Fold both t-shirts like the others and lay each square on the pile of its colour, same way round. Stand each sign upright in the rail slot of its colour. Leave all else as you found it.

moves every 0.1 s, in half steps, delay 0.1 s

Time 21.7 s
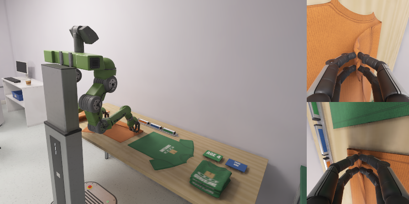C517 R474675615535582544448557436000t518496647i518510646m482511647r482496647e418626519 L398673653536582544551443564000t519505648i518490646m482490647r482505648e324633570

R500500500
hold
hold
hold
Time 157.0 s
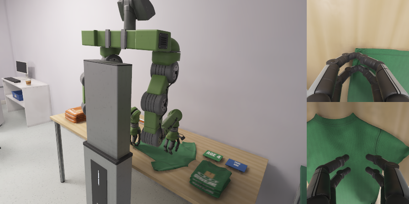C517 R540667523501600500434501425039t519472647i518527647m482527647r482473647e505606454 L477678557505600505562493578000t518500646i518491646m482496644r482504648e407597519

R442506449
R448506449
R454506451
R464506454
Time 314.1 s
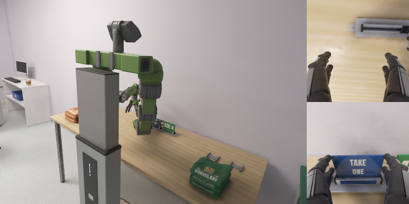C517 R516666648560515578579500439126t519428647i518572647m482571647r482428647e491630527 L460658667494599492579500439126t519574647i518426647m482426647r482574647e438599600

R498496493
R494498492
R495498490
R493498488
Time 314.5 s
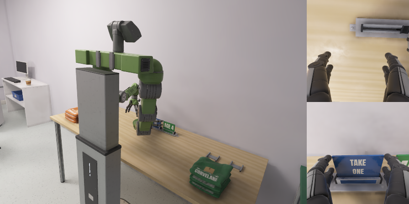C517 R515666647560516578579500439126t519428647i518572646m482572647r482428647e491631526 L460658667494599492579500439126t519574647i518426647m482426647r482574647e438599600

R493496488
R491494487
R490494485
R489496482
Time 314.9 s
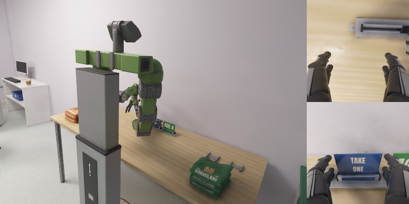C517 R514665645560516578579500439126t519428647i518572646m482572647r482428647e491631524 L460658667494599492579500439126t519574647i518426647m482426647r482574647e438599600

R489494482
R487492480499500502500
R488490478497500503500
R490484472493502504500
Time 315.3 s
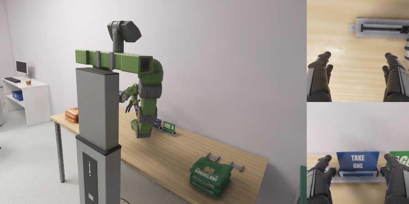C517 R511664642560516578579500439126t519428647i518572646m482572647r482428647e491633520 L460658667494599492579500439126t519574647i518426647m482426647r482574647e438599600

R492478464489502507500
R495470455489500509500
R501466448489500509500
R506462443489502509500
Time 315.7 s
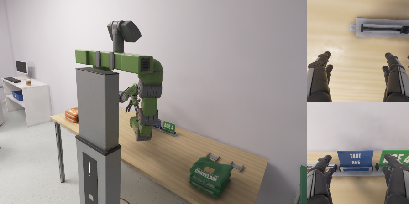C517 R509660634559525577579500439126t519428647i518572646m482572647r482428647e492634512 L460658667494599492579500439126t519574647i518426647m482426647r482574647e438599600

R511462443486502511500
R515466444486502511500
R522470446486502511500
R531474445486502511500
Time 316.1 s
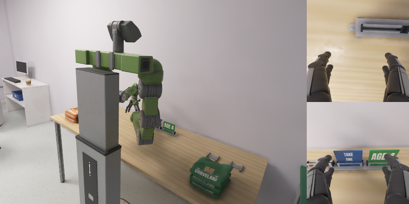C517 R511653623557536574579500439126t519428647i518572646m482572647r482428647e495634502 L460658667494599492579500439126t519574647i518426647m482426647r482574647e438598600

R538474440485500510500
R546476436484500512500
R553476432486502513500
R559478428486502513500
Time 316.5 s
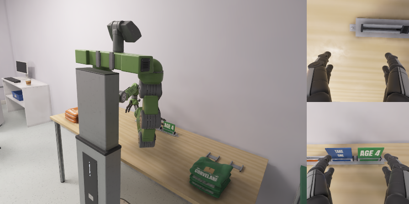C517 R519649610553549569579500439126t519428647i518572646m482572647r482428647e498633492 L460658667494599492579500439126t519574647i518426647m482426647r482574647e438598600

R563478427484502512500
R568480426485502510500e494492463
R570482425485502510500e488494469
R570482425484502512500e483492480
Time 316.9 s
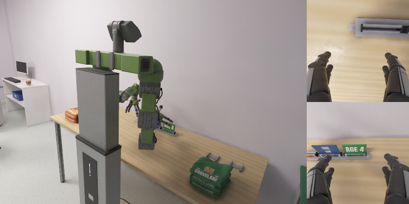C517 R532644595549561563579500439126t519428647i518572646m482572647r482428647e498631483 L460658667494599492579500439126t519574647i518426647m482426647r482574647e438599600

R569484429484502512500
R569486431485502510500
R566488432485502510500
R563488435485502510500
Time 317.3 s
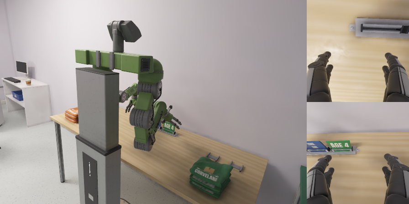C517 R546641580543571556579500439126t519428647i518572646m482572647r482428647e494629480 L460658667494599492579500439126t519574647i518426647m482426647r482574647e438598600

R557492440485502510500
R554496445486502511500
R551496448487502509500
R548496450488502507500
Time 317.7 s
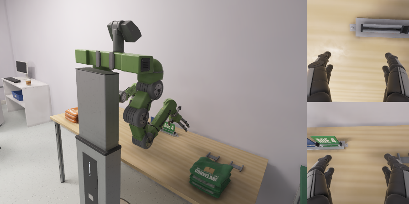C517 R558640567537579548579500439126t519428647i518572646m482572647r482428647e493627484 L460658667494599492579500439126t519574647i518426647m482426647r482574647e438598600

R543496452489500507500
R541496454489500507500
R540496458489502507500
R539496459489502507500
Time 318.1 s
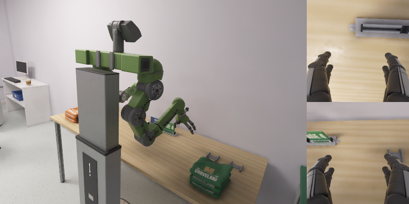C517 R568639557532585542579500439126t519428647i518572646m482572647r482428647e496625489 L460658667494599492579500439126t519574647i518426647m482426647r482574647e438598600

R536496463490500505500
R534496464492500506500
R531498467492502506500
R528498469492502506500
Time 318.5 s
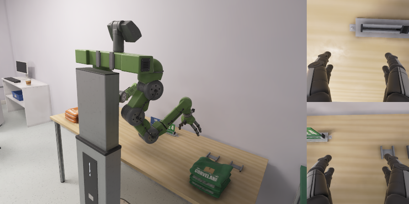C517 R575639550528589536579500439126t519428647i518572646m482572647r482428647e501622492 L460658667494599492579500439126t519574647i518426647m482426647r482574647e438598600

R526498470493500504500
R524498474493500504500
R523498478493500504500
R516498482
